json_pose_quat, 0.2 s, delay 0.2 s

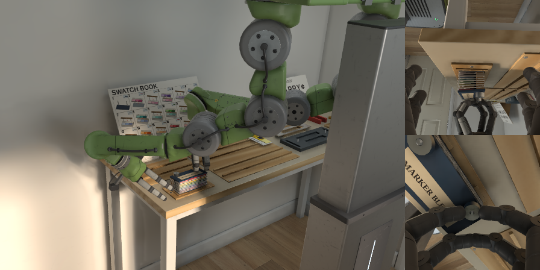R 426 117 50, -3 -7 -100, 88 -47 0, 13, tips 19 -14 130, 18 14 131, -18 5 129, -18 -5 129. L 410 310 59, 2 -71 -70, 100 3 0, 126, tips 19 72 147, 18 -72 147, -18 -71 147, -18 71 147. Base. Camera -591 863 711, 74 -55 -39, -58 -82 4
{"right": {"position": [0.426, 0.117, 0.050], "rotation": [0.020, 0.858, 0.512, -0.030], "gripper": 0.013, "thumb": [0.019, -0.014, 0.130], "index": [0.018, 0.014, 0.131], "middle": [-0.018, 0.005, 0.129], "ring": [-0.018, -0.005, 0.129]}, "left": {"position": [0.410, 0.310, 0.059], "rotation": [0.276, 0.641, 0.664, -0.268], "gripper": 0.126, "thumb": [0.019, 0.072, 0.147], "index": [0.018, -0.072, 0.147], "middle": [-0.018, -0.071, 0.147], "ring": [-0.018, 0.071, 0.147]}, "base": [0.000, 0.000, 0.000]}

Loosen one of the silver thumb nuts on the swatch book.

{"right": {"position": [0.426, 0.117, 0.049], "rotation": [0.020, 0.859, 0.511, -0.031], "gripper": 0.021, "thumb": [0.019, -0.020, 0.131], "index": [0.018, 0.019, 0.131], "middle": [-0.018, 0.011, 0.130], "ring": [-0.018, -0.012, 0.130]}}
